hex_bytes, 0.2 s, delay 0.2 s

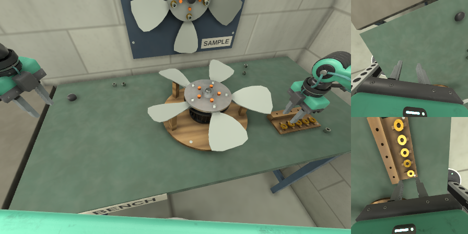R 434 462 394, -1 100 0, 18 0 -98, 35. L -376 326 310, 0 100 0, 30 0 96, 40. Base. Head 3 50. Camera 532, 0 77 64, 100 0 0

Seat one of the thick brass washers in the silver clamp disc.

800800800800800800AF9800800800800800800A3E800800800800800
